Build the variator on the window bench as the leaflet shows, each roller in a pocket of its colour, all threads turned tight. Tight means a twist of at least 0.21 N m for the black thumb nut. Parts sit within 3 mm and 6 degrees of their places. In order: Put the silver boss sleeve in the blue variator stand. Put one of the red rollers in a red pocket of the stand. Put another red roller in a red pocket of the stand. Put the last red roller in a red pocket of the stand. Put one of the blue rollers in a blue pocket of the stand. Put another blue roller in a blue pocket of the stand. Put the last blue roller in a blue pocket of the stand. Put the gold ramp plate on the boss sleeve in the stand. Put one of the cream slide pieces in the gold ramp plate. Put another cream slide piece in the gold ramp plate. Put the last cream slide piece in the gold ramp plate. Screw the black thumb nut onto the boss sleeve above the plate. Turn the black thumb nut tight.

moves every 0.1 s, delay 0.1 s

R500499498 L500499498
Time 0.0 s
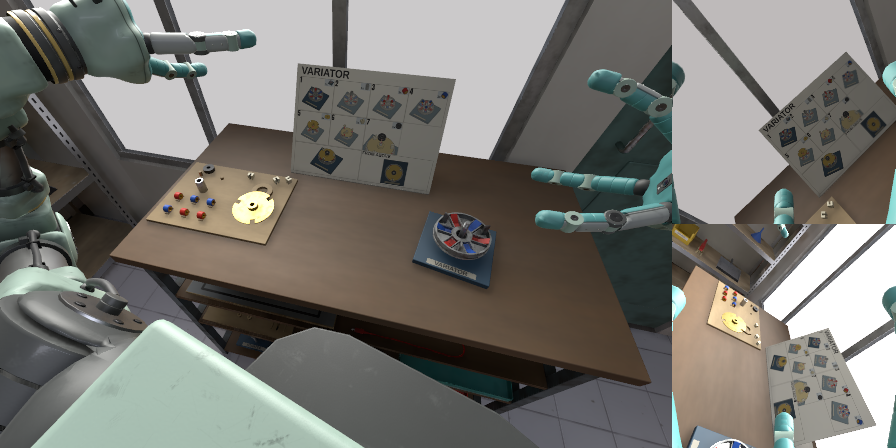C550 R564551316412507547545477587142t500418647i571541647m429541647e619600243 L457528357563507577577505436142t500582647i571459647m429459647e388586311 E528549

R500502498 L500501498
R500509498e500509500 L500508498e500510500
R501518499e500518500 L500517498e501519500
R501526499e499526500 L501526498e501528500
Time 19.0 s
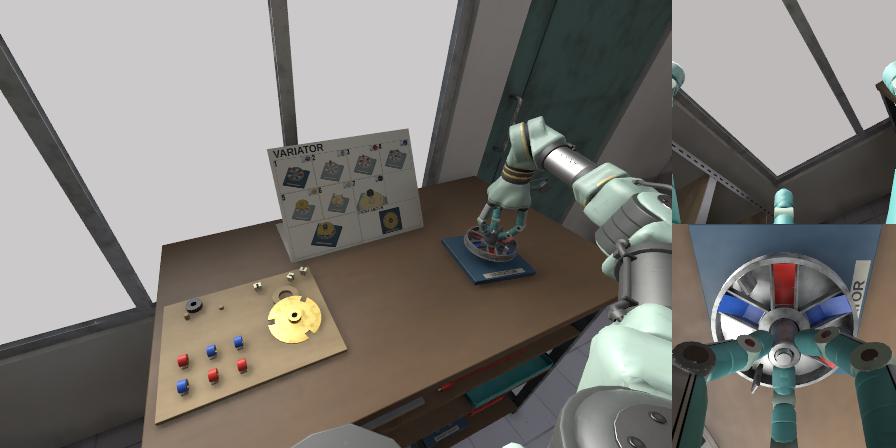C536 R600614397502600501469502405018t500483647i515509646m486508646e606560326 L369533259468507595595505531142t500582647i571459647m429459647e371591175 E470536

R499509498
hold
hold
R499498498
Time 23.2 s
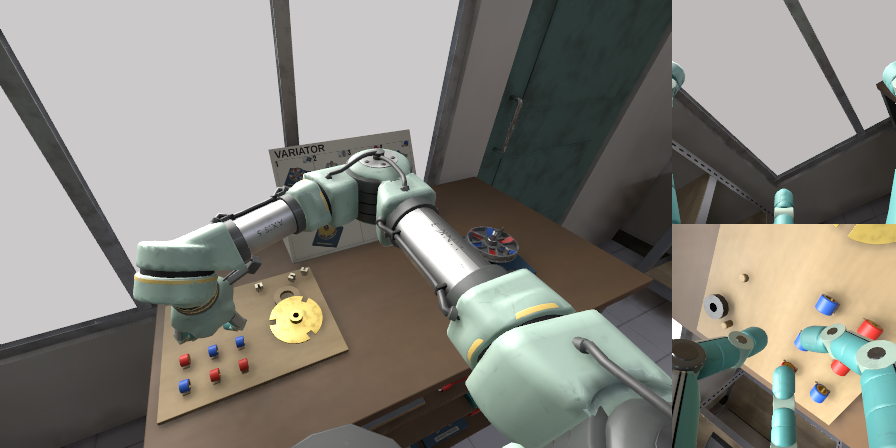C536 R446611329482591538526541413028t500478646i519511647m481511646e513551343 L369534259468507595595505531142t500582647i571459647m429459647e372591175 E470536

R468522485e462504480
R482521490501498499500
R494515496
R499507498
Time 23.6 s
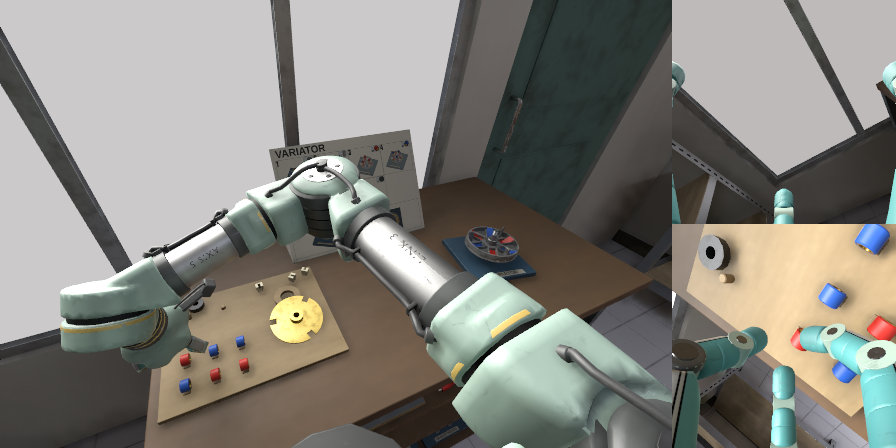C536 R430620322485590540533543416028t500478646i519511647m481511646e498552335 L370534259468507595595505531142t500582647i571459647m429459647e373591175 E470536

hold
hold
hold
hold
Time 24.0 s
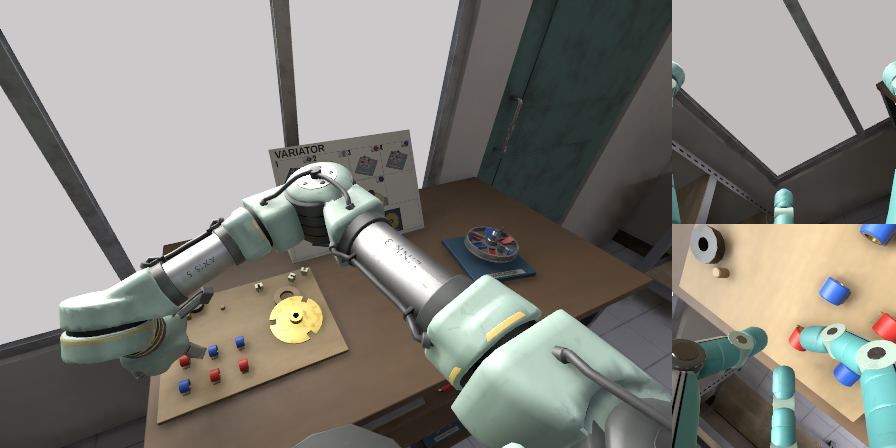C536 R429622321484590540533543416028t500478646i519511647m481511646e496553335 L369534259468507595595505531142t500582647i571459647m429459647e372591175 E470536

hold
R503498500
R503499501
R503499501
hold
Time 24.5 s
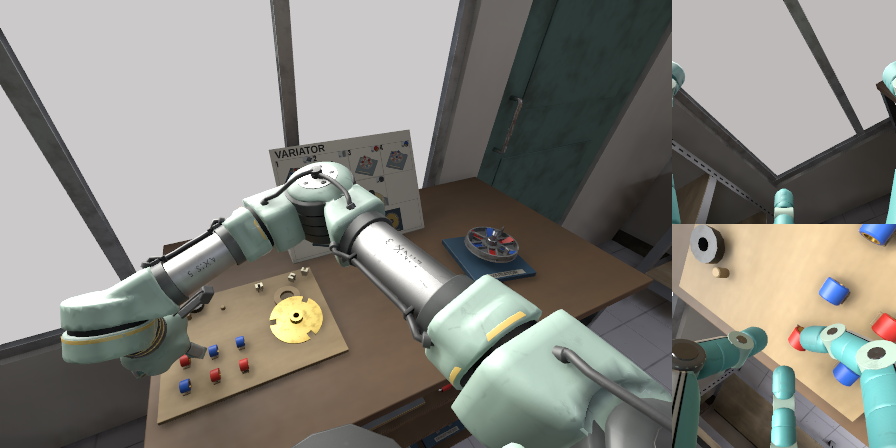C536 R430622321484590540533543416028t500478646i519511647m481511646e497553335 L369534259468507595595505531142t500582647i571459647m429459647e372591175 E470536

hold
hold
R501505499500499500500
R501512500
R501517500500498500500
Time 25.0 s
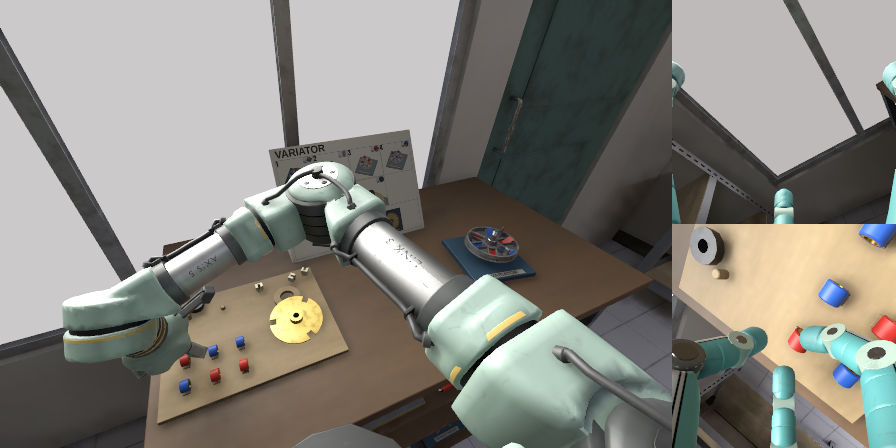C536 R430622322484590540533543416028t500478646i519511647m481511646e497554335 L369534259468507595595505531142t500582647i571459647m429459647e372591175 E470536

R501517500500498500500e498510499
R501511500e498504499
hold
hold
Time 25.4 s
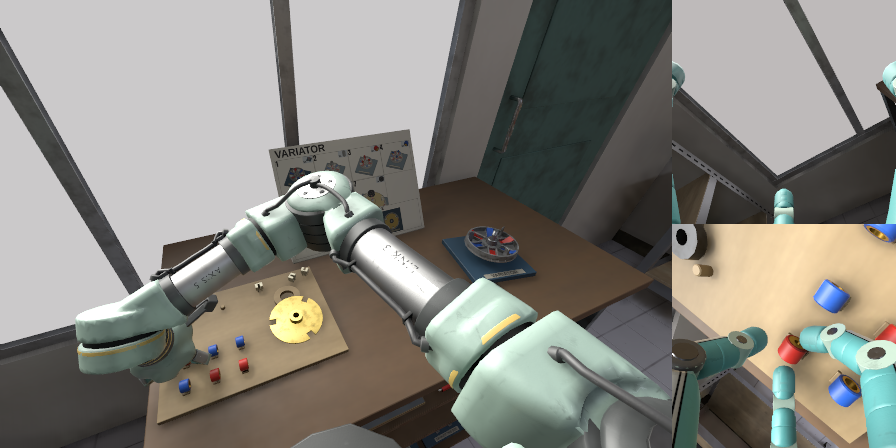C536 R430628322484590540535543417028t500478646i519511647m481511646e497557335 L369534259468507595595505531142t500582647i571459647m429459647e372591175 E470536

hold
hold
Rt500504500i495497499m504498500
hold
Rt500504500i495497499
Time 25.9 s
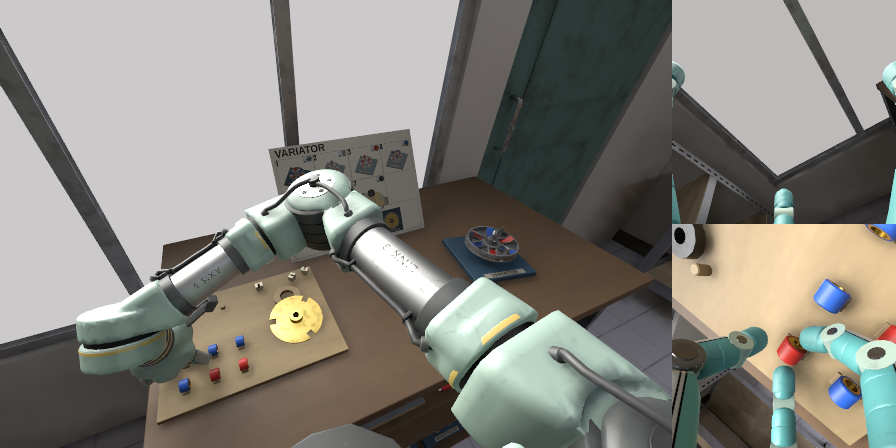C536 R430628322483590540535543417027t500478646i519510647m482511646e497556335 L369533259468507595595505531142t500582647i571459647m429459647e372591175 E470536

Rt500504500i496498500m504498500
Rt500504500i496498500m504498500
Rt500504500i500501500m504498500
Rt500504500m499500500
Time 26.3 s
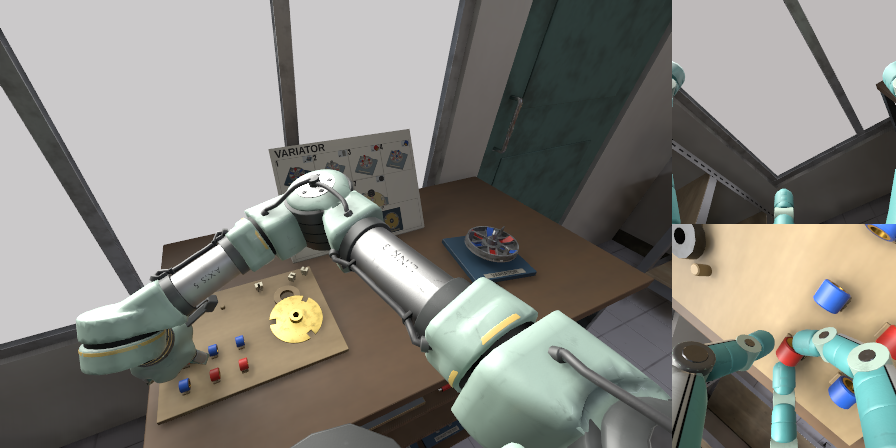C536 R430628322483590540535543417017t500484646i514508647m485508647e497556335 L369533259468507595595505531142t500582647i571459647m429459647e372591175 E470536

Rt500504501
Rt500504501
Rt500505500
Rt500506500
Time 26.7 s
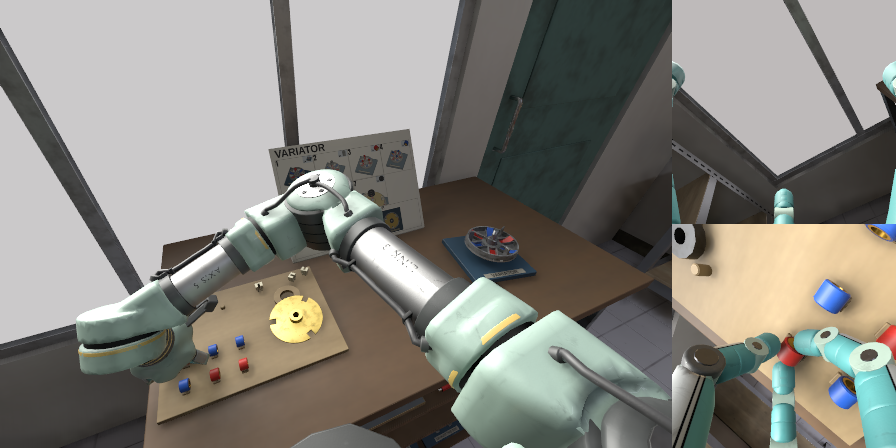C536 R430628322483590540535543417015t500489647i515509646m485508647e497556335 L369533259468507595595505531142t500582647i571459647m429459647e372591175 E470536

Rt500504499m501500499
Rt500504498i496497498m505497498
Rt500506496i492495496m509495496
Rt500508495i489494495m511494495
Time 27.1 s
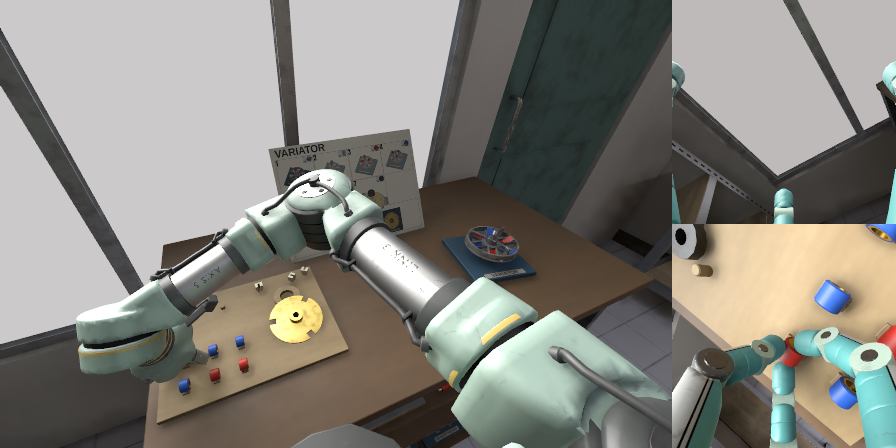C536 R430628322483590540535543417012t500492647i515509646m485508646e497556335 L369533259468507595595505531142t500582647i571459647m429459647e372591175 E470536

Rt500506496i492496496m509496496
R502493499t500504497i494497497m506497497
R502482499t500504498
R508468502500501501500
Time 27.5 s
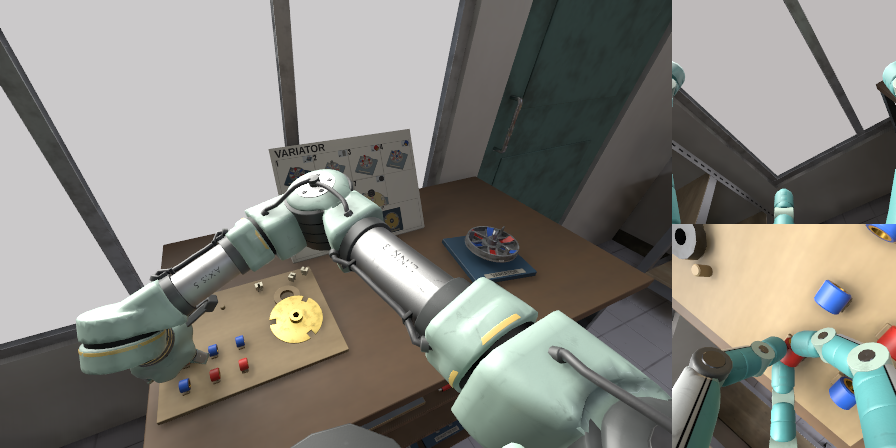C536 R430628322483590540535543417009t500493646i513507646m487507646e497556335 L369533259468507595595505531142t500582647i571459647m429459647e372591175 E470536

R517458506499504503500m507497497
R531457512497507504500
R544463518496511506500
R555472523495513507500
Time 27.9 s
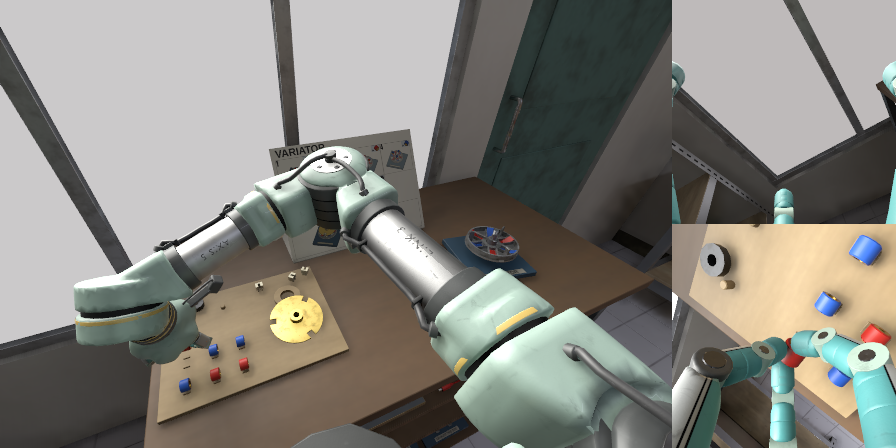C536 R435615324483590539531543415008t500494646i514507646m487507646e503548338 L370533259468507595595505531142t500582647i571459647m429459647e372591175 E470536

R562479526495515508500i492497496
R566485527494516508500
R567488527494516508500m508497496
R568490527495517507500
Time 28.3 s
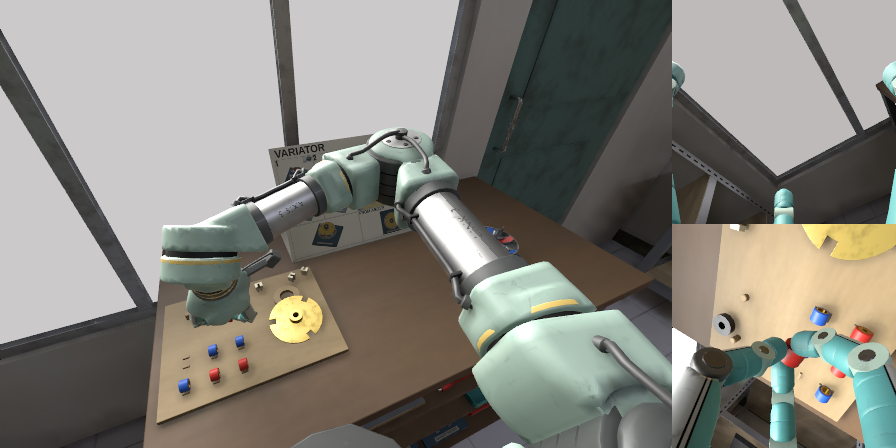C536 R455607332480591537511539409008t500494646i513507646m486507646e527545346 L369533259468507595595505531142t500582647i571459647m429459647e372591175 E470536

R568491528495517506500
R569492528496518505500
R569493528496518504500
R569493528497518503500
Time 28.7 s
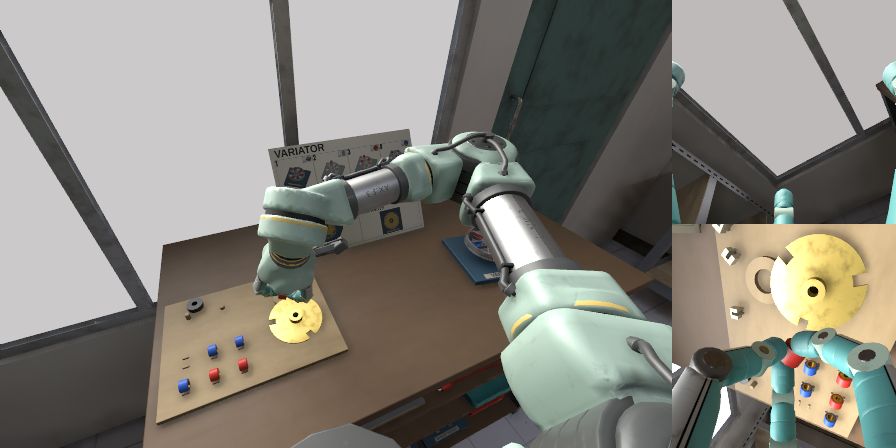C536 R479604343480592535488533406008t500494646i513507646m487507646e556547348 L369533259468507595595505531142t500582647i571459647m429459647e372591175 E470536

R568494528498518502500t500503498
R568494528498518501500
R568494527499519500500e559501473
R568494528499519500500t500503499e555499470
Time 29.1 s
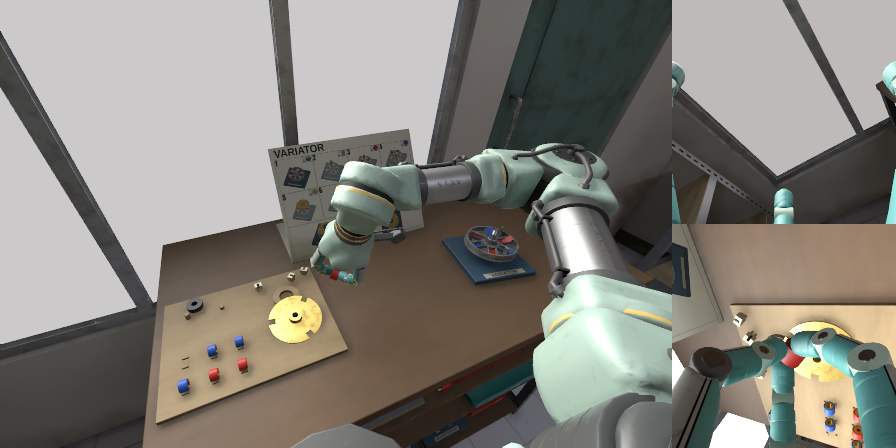C536 R503602353485592536466529410008t500494645i513507646m487507646e582549341 L369533259468507595595505531142t500582647i571459647m429459647e372591175 E470536

R567494527500519500500
R567495527500519500500i492498496
R568495527500519500500
R568496528499519500500
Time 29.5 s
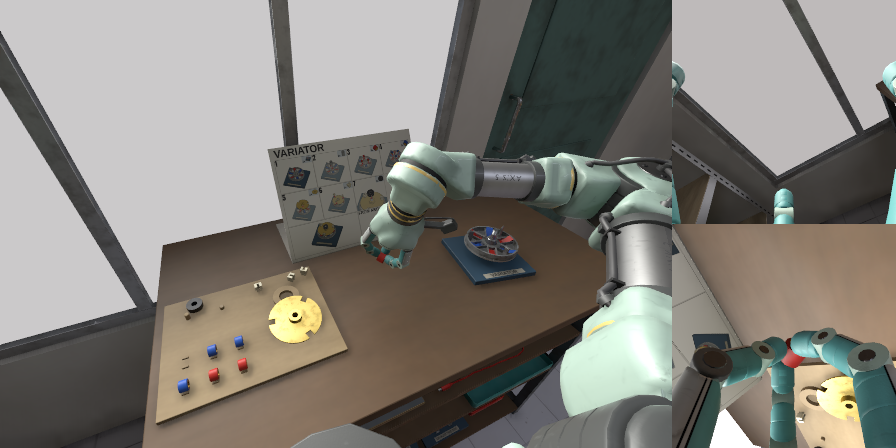C536 R528600364493593537446528421008t500494646i513507646m487507646e601550330 L369533259468507595595505531142t500582647i571459647m429459647e372591175 E470536

R568496528498519500500t500502499
R567496528497519500500
R567496528496519499500i491497496m509496495
R567497528495519499500t500504498i490496495m510496495
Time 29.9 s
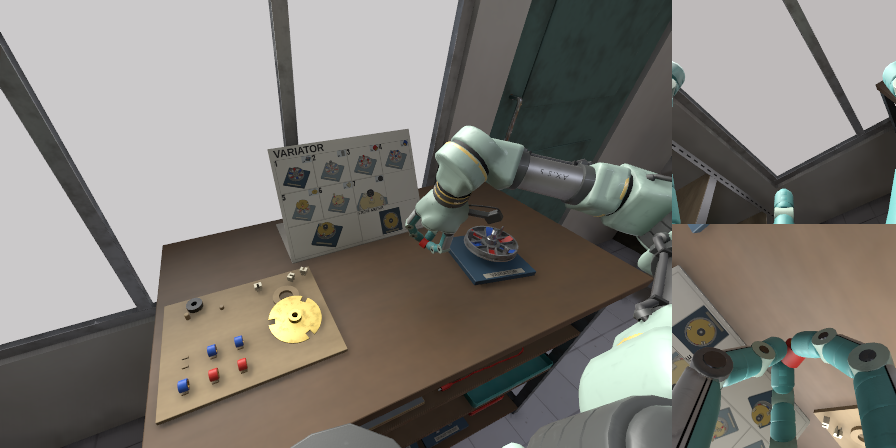C536 R552599374501593535429526435008t500494646i513507645m487507646e613553320 L369533259468507595595505531142t500582647i571459647m429459647e371591175 E470536

R568498528493520499500
R567499528492520499500i489496495m511496495
R566499528491519499500
R563500527490519498500
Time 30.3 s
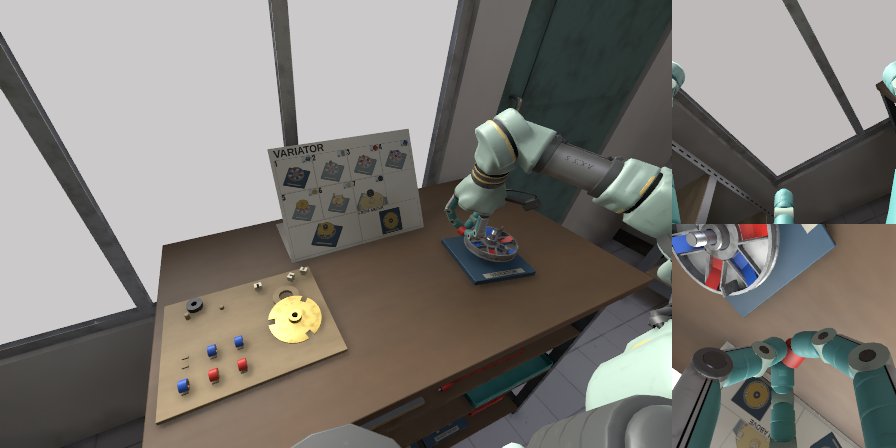C536 R577599385510596526415521452008t500494646i513507645m487506646e616554316 L369533259468507595595505531142t500582647i571459647m429459647e371591175 E470536

R560502526491518498500
R555507524491517497500e479492520
R550512521493515497500m511496494
R539516516495512497500
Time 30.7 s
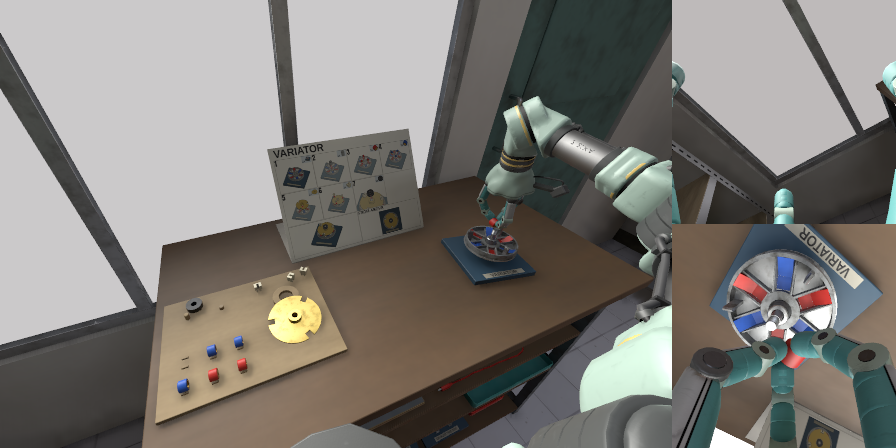C536 R597600393515598513407518468008t500494646i513507645m487506646e611552321 L369533259468507595595505531142t500582647i571459647m429459647e371591175 E470536

R523520509497507498500
R510519504
hold
hold
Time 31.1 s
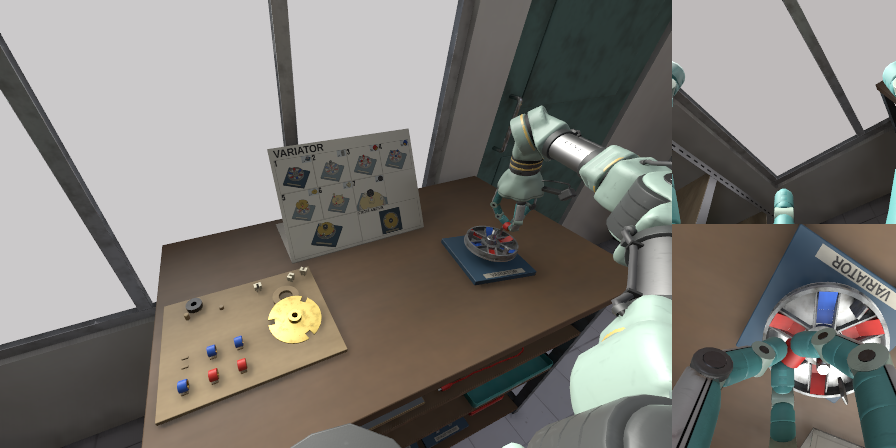C536 R610608398518598503404519479008t500494646i513507645m487506645e605552326 L369533259468507595595505531142t500582647i571459647m429459647e371591175 E470536

hold
hold
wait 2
R499499498
R498498498
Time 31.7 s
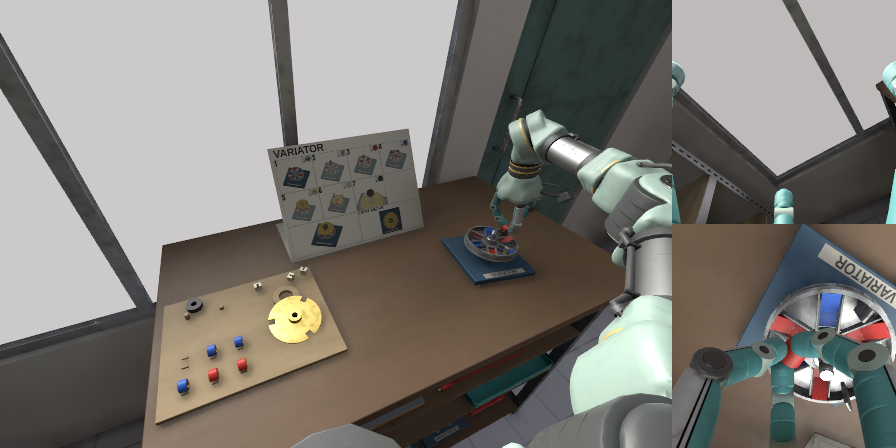C536 R610609399519598504404519479008t500494646i513507645m487506645e605553326 L369533259468507595595505531142t500582647i571459647m429459647e371591175 E470536

hold
hold
hold
R501505499500499500500
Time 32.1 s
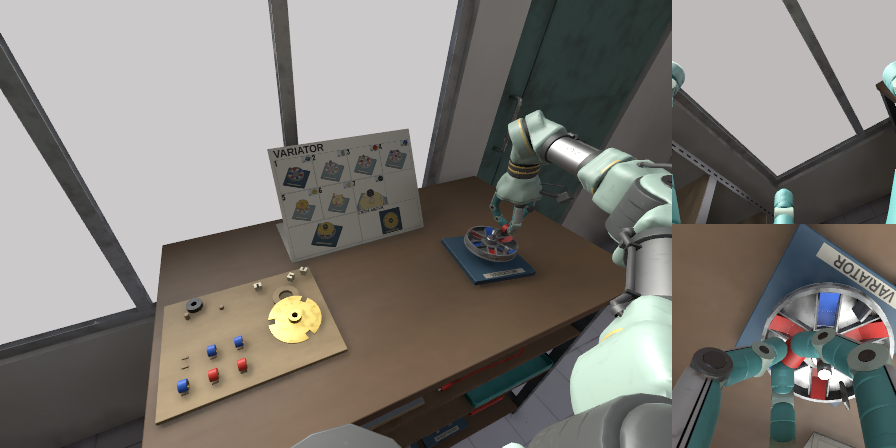C536 R609609399519598504404519479008t500494646i513507645m487506645e606553326 L369533259468507595595505531142t500582647i571459647m429459647e371591175 E470536

R502512499500498500500
R502516499
R502515500500498500500i489495494m512496494
R501512500
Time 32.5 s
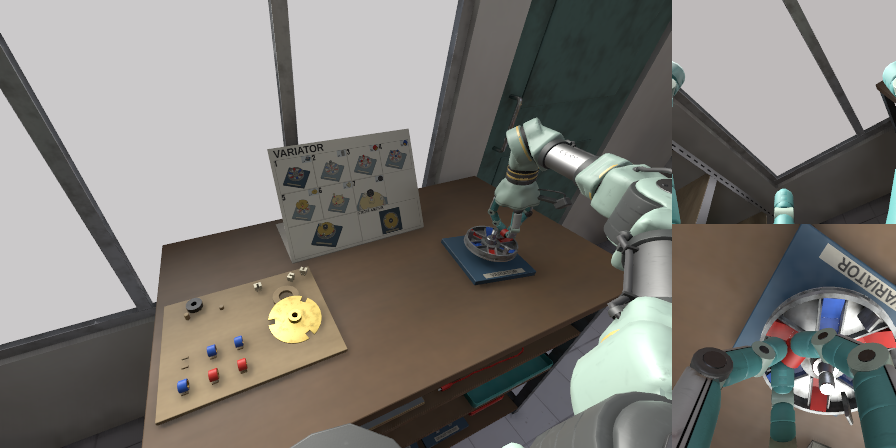C536 R610613399519598504404519478008t500494646i513507645m487506645e606554326 L369533259468507595595505531142t500582647i571459647m429459647e371591175 E470536

R500510499
Ri489496494
R500502498
hold
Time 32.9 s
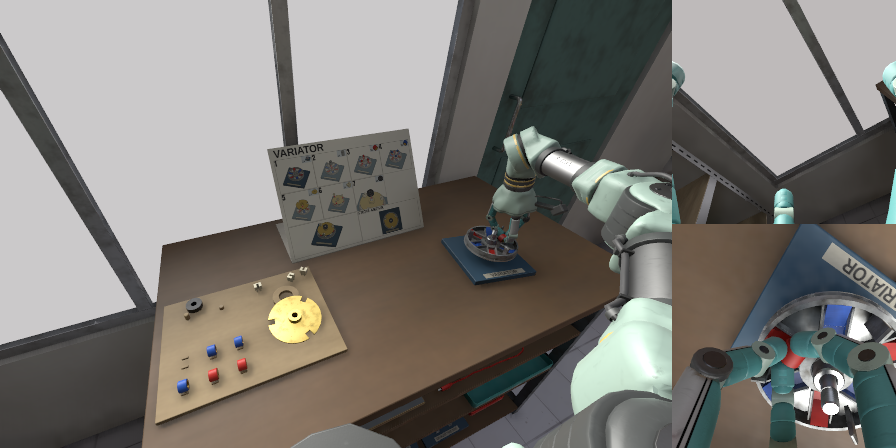C536 R610617399519598504405519477008t500494646i513507645m487506645e605556326 L369533259468507595595505531142t500582647i571459647m429459647e371591175 E470536

hold
Rt500502499i492498496m508498496
Rt500501499i494498497m506499497
R500497499t500501500i498499499m502499499
Rt500499500i501500500m499500500
Rt500498500i502501500m499501500
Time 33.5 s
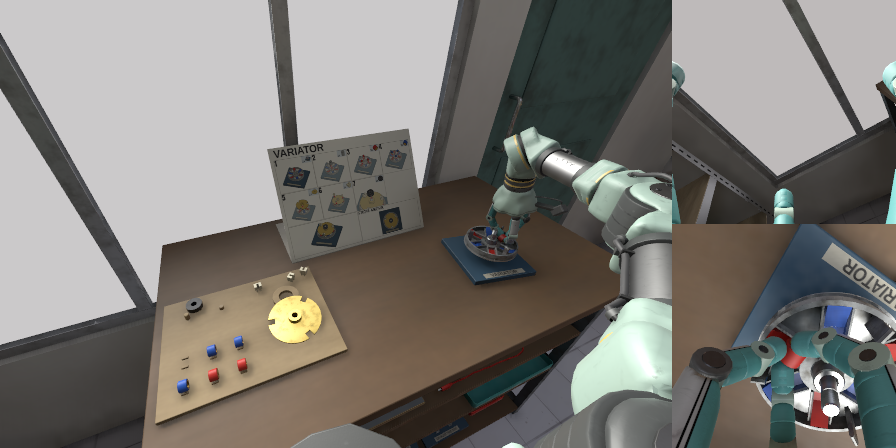C536 R610617399519598504405519477009t500493646i514507645m486507646e606556326 L369533259468507595595505531142t500582647i571459647m429459647e371591175 E470536

R499495499t500496500i502502500m498502500
R499486498t500495500i503502500m497502500
R498476498t500487500i507504500m493505500
R491467493502497500500i505503501m495504501
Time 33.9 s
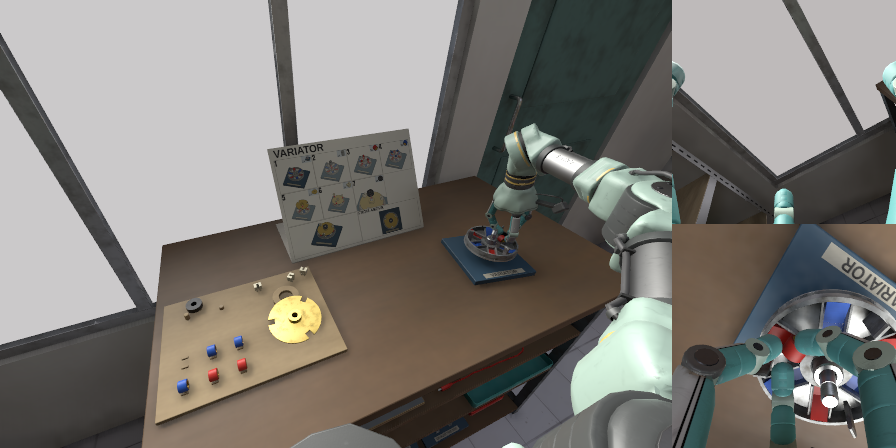C536 R610615399519598504405519477017t500488646i517509646m483508646e605555326 L369533259468507595595505531142t500582647i571459647m429459647e371591175 E470536

R480463488503494501500t500492501i502502501m498502501
R464468479506489501500t500497501i499500501
R451478473508485502500
R442489467510482502500
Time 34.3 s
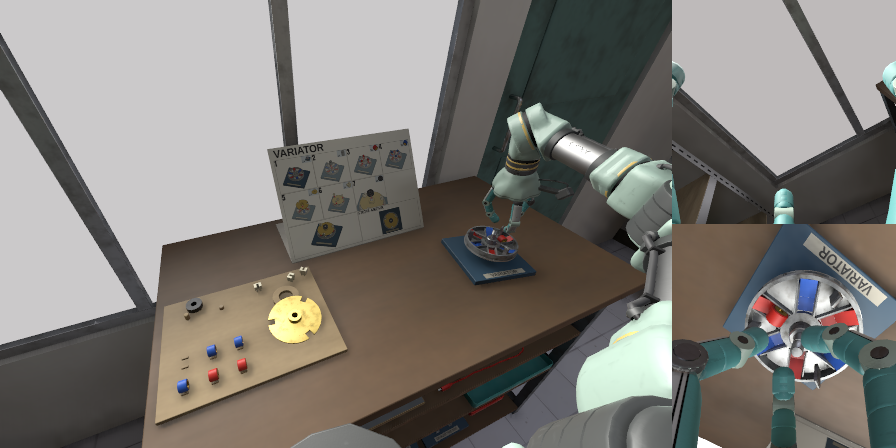C536 R602603395517598511407519469029t500478647i520511647m480511647e610552322 L369533259468507595595505531142t500582647i571459647m429459647e371591175 E470536

R438494466511480502500
R436497465510479501500
R434499465509479501500
R434501465507480500500
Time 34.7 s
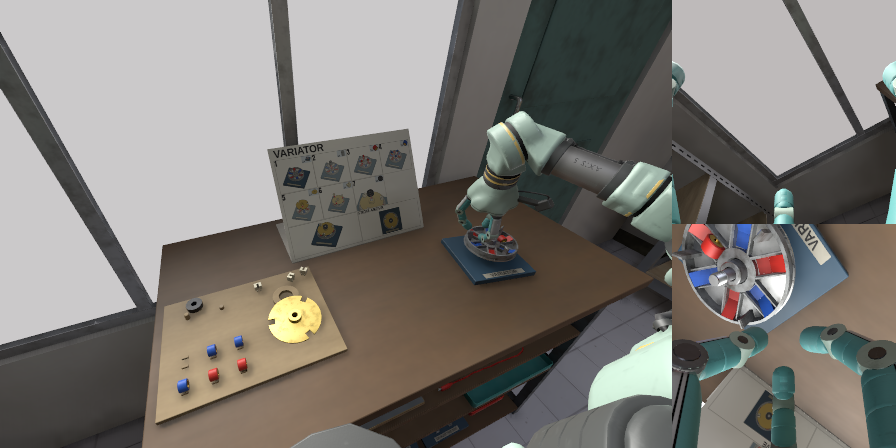C536 R579601383511596527417524450028t500478647i519511647m480511647e617554314 L369533259468507595595505531142t500582647i571459647m429459647e371591175 E470536

R434501464506480500500
R434501465505480500500
R434502465503480500500e482494520
R435503466502480500500e478492525
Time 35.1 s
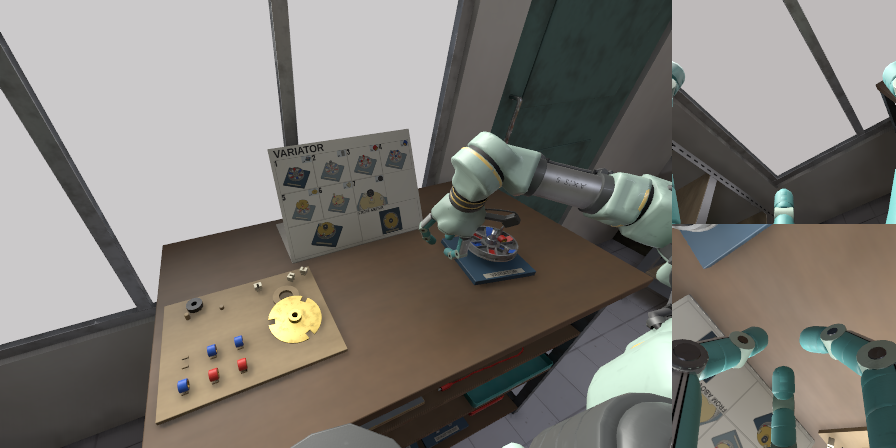C536 R558602373505593536430529435028t500478647i519511647m480511647e616554316 L369533259468507595595505531142t500582647i571459647m429459647e371591175 E470536

R435502466501480500500
R436503466500480501500
R436503466499481501500
R436504466499481500500
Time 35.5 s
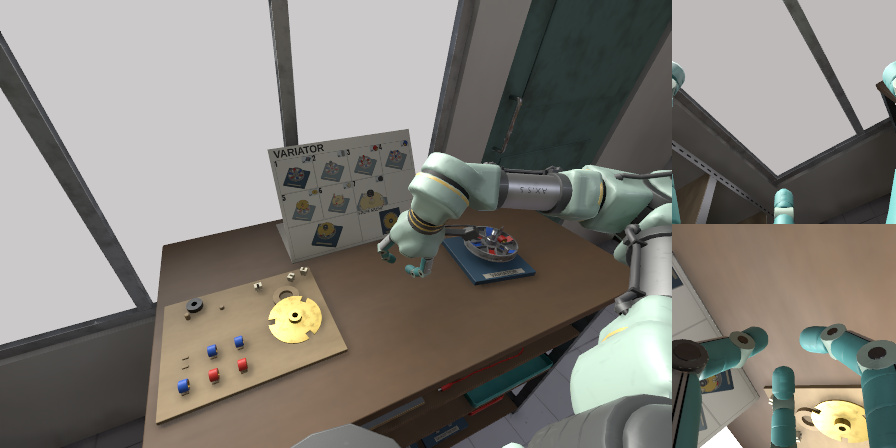C536 R532603359495592538450530419028t500478647i519511647m480511647e606552326 L369533259468507595595505531142t500582647i571459647m429459647e372591175 E470536

R435504466500481499500e445492537
R435504466501480499500
R435504466501480499500
R436504466501481498500
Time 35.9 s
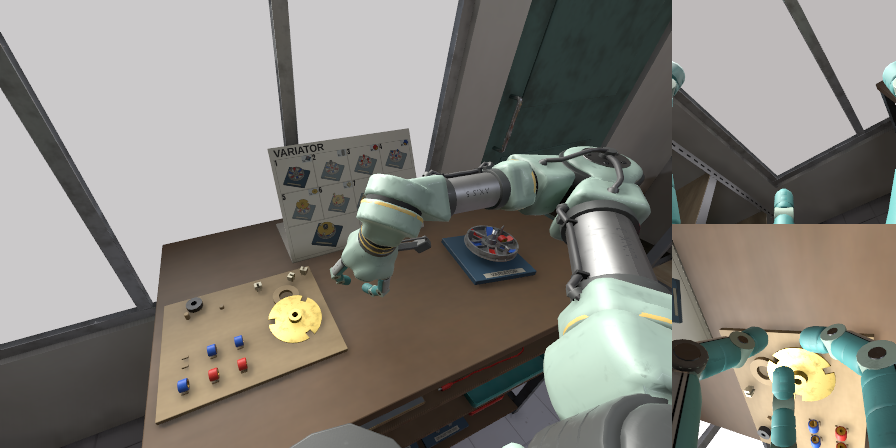C536 R508605347487592536471531409028t500478647i519511647m480511647e587549339 L369533259468507595595505531142t500582647i571459647m429459647e371590175 E470536

R436505466502481497500
R436506466503482496500
R436507466504482495500
R437508467504482494500
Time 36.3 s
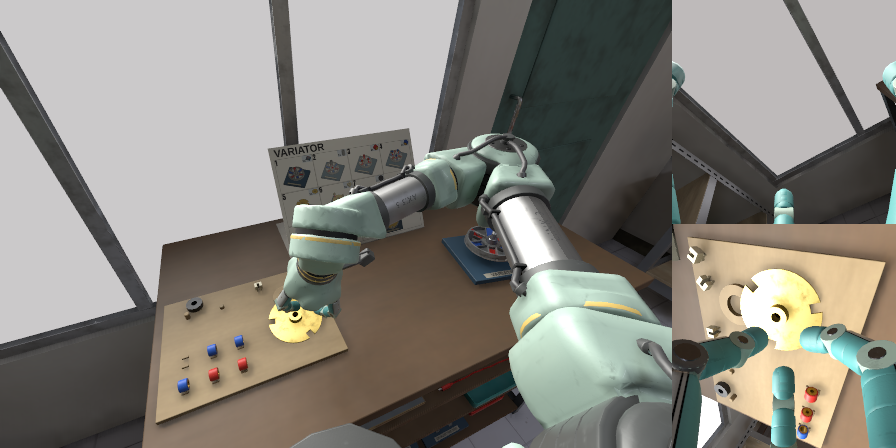C536 R484607334483592535495535406028t500478647i519511647m480511647e559548348 L369533259468507595595505531142t500582647i571459647m429459647e372590175 E470536

R438508467504482493500
R441510468504483493500
R444512470504485493500
R450516473504486494500
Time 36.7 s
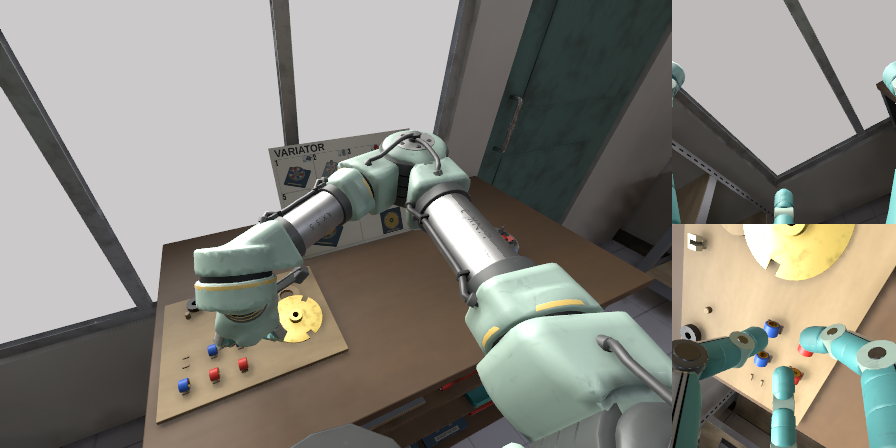C536 R462611323484592536518539410028t500478647i519511647m480511647e528546347 L369533259468507595595505531142t500582647i571459647m429459647e372590175 E470536

R456520477504488495500
R469522483503491496500
R482521490502495498500
R494514496
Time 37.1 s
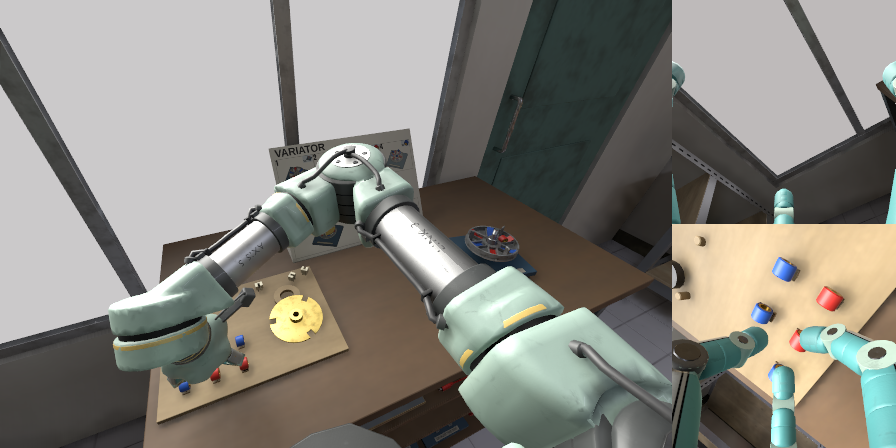C536 R447618315485591538533541415028t500478647i519511647m480511647e507549340 L369533259468507595595505531142t500582647i571459647m429459647e372590175 E470536

R500506498500499500500
hold
hold
hold
